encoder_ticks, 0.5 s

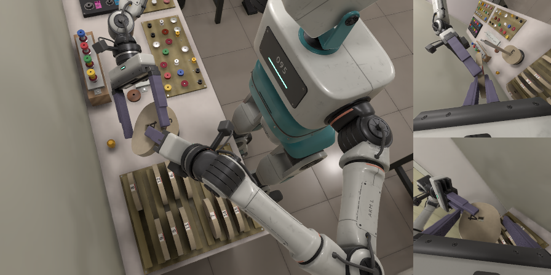R joints 113 43 -117 97 -1 34 -34, 510 7 359, 11 93 -34, 61 -33 -72, 127. L joints 99 50 -81 108 -70 52 105, 497 37 372, 28 -73 -62, -62 35 -70, 15. Torso joints 364. Base. Camera 553 338 1057, -23 -33 -92, -92 39 8
3334,2539,712,3153,2035,2440,1664,127,3169,2621,1132,3280,1250,2643,3247,15,364,0,0,2048

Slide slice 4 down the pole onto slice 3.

3335,2538,712,3152,2034,2443,1665,106,3169,2621,1131,3281,1248,2642,3249,11,364,0,0,2048
